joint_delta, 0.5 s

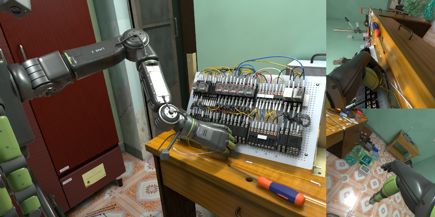R joints 116 11 -90 84 -100 87 -106, 522 32 295, 0 0 -100, 100 0 0, 96, tips 15 -12 123, 21 106 124, 4 106 125, -13 107 122, -28 104 102. L joints -56 109 17 106 12 -55 68, 465 556 17, 7 70 -71, -100 1 -10, 0, tips 21 -44 80, 17 -50 125, 6 -44 75, -10 -41 66, -22 -39 60. Torso joints 298. Camera 767 28 425, -68 63 -38, 71 69 -12

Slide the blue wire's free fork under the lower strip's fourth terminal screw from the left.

L493498500493492506506500t500500500i499494501m500500500r500500500l500500500
